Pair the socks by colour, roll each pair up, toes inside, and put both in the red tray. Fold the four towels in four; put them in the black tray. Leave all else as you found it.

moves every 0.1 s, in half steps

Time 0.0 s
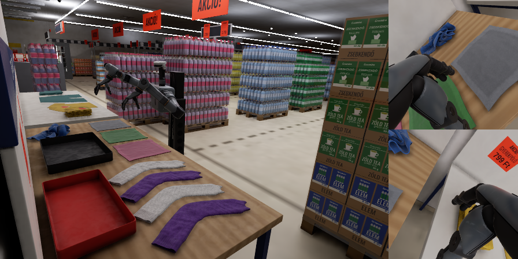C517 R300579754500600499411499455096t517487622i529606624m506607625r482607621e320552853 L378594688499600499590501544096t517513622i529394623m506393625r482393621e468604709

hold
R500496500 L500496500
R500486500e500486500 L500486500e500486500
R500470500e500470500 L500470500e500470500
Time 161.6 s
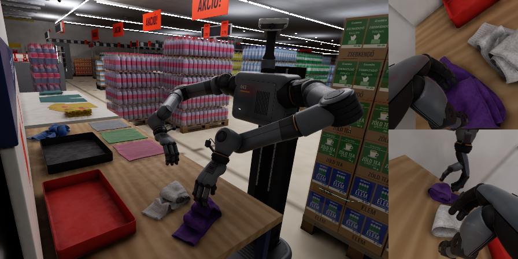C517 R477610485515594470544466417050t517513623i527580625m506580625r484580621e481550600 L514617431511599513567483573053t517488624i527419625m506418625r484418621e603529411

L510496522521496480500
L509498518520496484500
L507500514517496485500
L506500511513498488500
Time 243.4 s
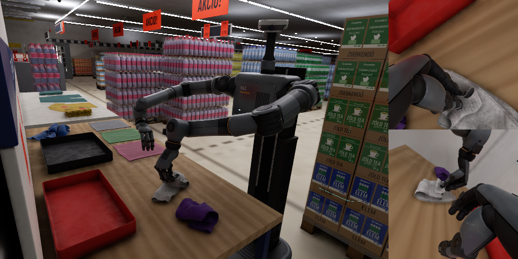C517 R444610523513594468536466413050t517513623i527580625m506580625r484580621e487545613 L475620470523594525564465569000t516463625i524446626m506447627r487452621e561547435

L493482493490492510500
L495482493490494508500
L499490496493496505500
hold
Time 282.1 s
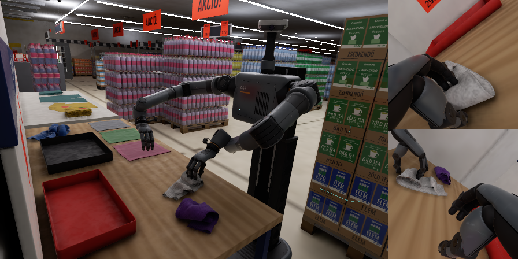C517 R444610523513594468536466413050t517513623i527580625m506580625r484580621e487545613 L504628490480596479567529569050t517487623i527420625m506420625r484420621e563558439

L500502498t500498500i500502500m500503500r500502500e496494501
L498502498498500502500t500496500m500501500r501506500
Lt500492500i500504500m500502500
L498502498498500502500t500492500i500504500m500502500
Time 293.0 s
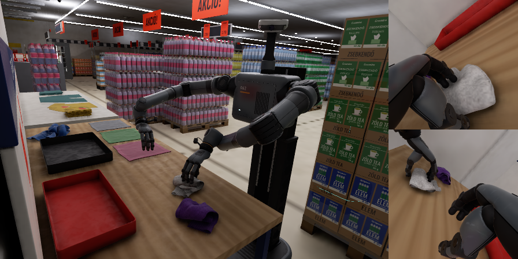C517 R444610523513594468536466413050t517513623i527580625m506580625r484580621e487545613 L499628481486597480554525580065t516494624i527413625m506412624r484412621e561555438

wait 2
Lm500500501
Lt500499500i500502500m500502501r500502500
L500502498498500500500t501497500m500501500r501506500
Lt501492500i500504500m500502500
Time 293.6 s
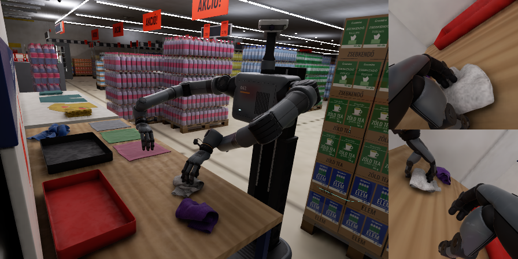C517 R444610523513594468536466413050t517513623i527580625m506580625r484580621e487545613 L499628481486597479554525580063t517492624i527414625m506413625r484415621e561555439

L498502498t501489500i500505500m500503500r500505500
L498502498t500493500m500503500r500503500
L498502498498500502500t500491499i499507500m500505500r500504500
Lt500492499i499507500m500506500r500505500
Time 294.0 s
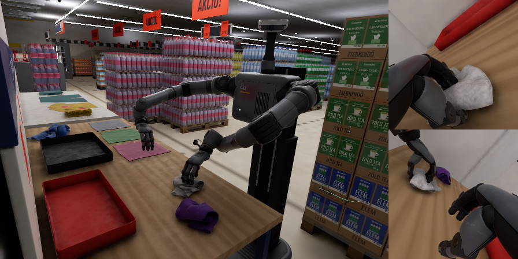C517 R444610523513594468536466413050t517513623i527580625m506580625r484580621e487545613 L499629481485596478554527580047t517482623i527419625m506417625r484420621e561555439

L500500498i499507500r500505500
L500502498t500494499i499507499m500506499r501506500
L498502498500500502500t500494499i499507499m500506499r501506500
L498502498498500502500i500506499
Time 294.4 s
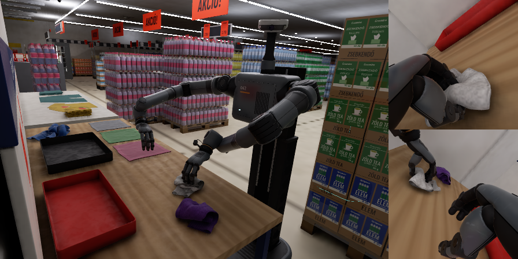C517 R444610523513594468536466413050t517513623i527580625m506580625r484580621e487545613 L498629480484596477554528580033t517474622i526426624m506424624r485427621e561555439

Lt500495500i500505500m500504500r500504499
Lt500496500i500505500m500504500r500504500
L500502498500500502500t500496500m500504500
L498502498498500502500t500496499i500505499m500504500r500504500
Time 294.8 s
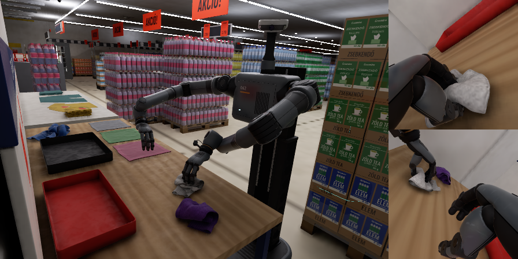C517 R444610523513594468536466413050t517513623i527580625m506580625r484580621e487545613 L498629480483596476553529579026t518471622i526429624m506427624r485430621e561555439

Lt500496499i500505499m500504500r500504500
L500502498t500496499i500505499m500504500
L500502498498500502500i500505500
Lt500497500m500503500r500502500
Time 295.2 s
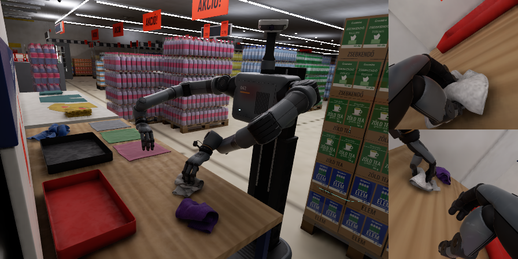C517 R444610523513594468536466413050t517513623i527580625m506580625r484580621e487545613 L498629480483595474553531579021t517469622i525432624m506430624r486434621e561555440

L498502500t500497500
L498502498500500502500t500496499i500505499m500504499r500503500
Lt500495499i500505499
L500504498498500500500i500505499m500504499
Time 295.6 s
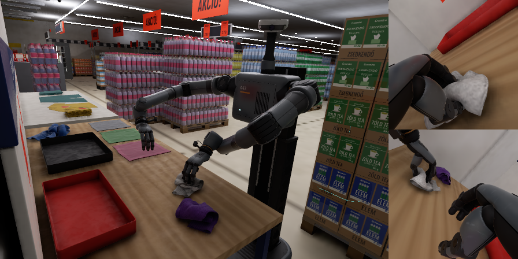C517 R444610523513594468536466413050t517513623i527580625m506580625r484580621e487545613 L498629479482595474553532579018t517467622i525433624m506432624r486436622e561555440

L498504498498500500500r500502499
L498502498498500502500
Lt501495499i500505499
Lr500501500
Lm500503500
hold
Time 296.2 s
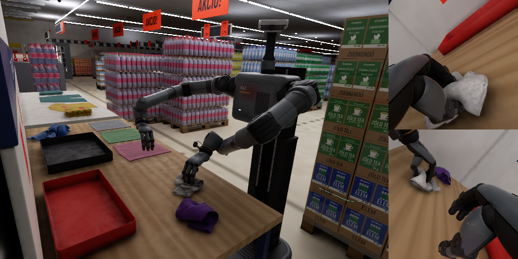C517 R444610523513594468536466413050t517513623i527580625m506580625r484580621e487545613 L497629479481594472553534578017t517467622i525434624m506433624r486437621e560555440

Lr500502500
Lt501495499i500505499m500503499
hold
L500502498502500498500
L499496496512500492500t500494499
L497490495521500486500
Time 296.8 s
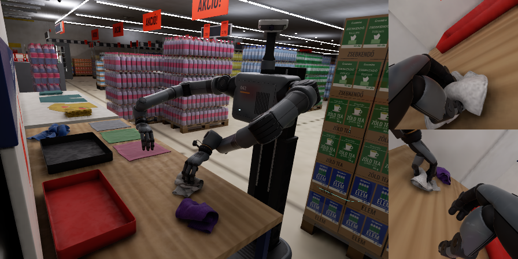C517 R444610523513594468536466413050t517513623i527580625m506580625r484580621e487545613 L497628479485596478554527580016t517467622i525435624m506434624r486438621e561555439

L497488495526500483500e516478471
L499486494526498481500i500505499m500503499r500502500
L499484496526498481500t501494498
L498486498526500483500m500503499
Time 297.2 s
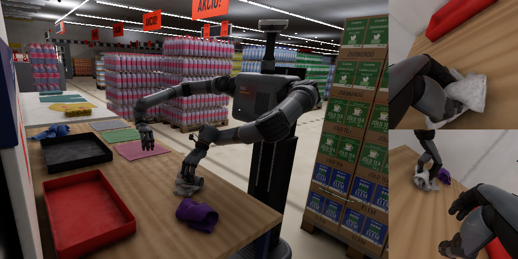C517 R444610523513594468536466413050t517513623i527580625m506580625r484580621e487545613 L497625479498600498556503583014t517466622i525436624m506435624r486440621e565551433

L497488495526500483500i500505499m500503500
L497488493526498483500
L497488495526498483500
L495488495524498484500t501493498m500503499r500501500e511488488
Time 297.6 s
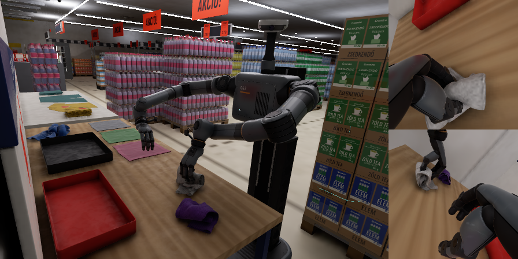C517 R444610523513594468536466413050t517513623i527580625m506580625r484580621e487545613 L497623479511598517554479582014t517466622i525437624m506436624r486440621e569550429

L495488493524498484500e508488489
L496488491526498483500
L496490491526498483500
L494490489526498485500
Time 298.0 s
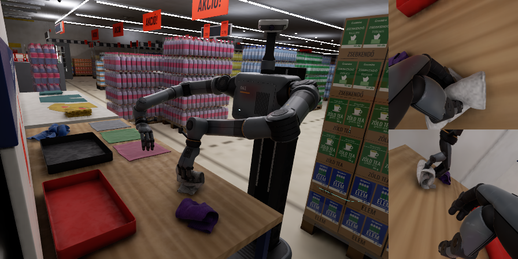C517 R444610523513594468536466413050t517513623i527580625m506580625r484580621e487545613 L496620477523591536549458576013t517466622i525437624m506436624r486440621e571548427

L494494491524498484500
L494496491524498484500
L494500491526496485500
L494502489526496485500
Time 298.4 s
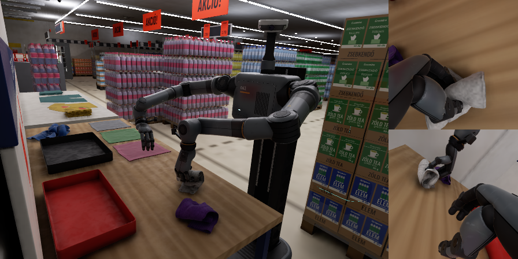C517 R444610523513594468536466413050t517513623i527580625m506580625r484580621e487545613 L495619476532579553541439567013t517466622i525437624m506436624r486440621e572549426

L494504489526498485500
L495506487523498486500
L493506486519496490500
L493504486514496493500
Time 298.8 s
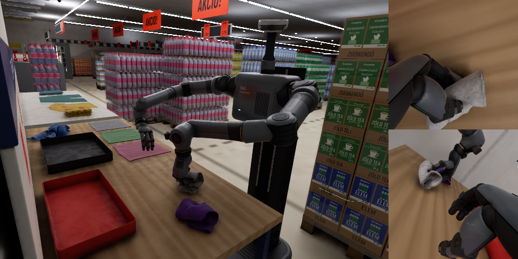C517 R444610523513594468536466413050t517513623i527580625m506580625r484580621e487545613 L494620473537566565533425557013t517466622i525437624m506436624r486440621e571552428

L493504486
L493506484500498498500
L493508482
L491508482500498500500
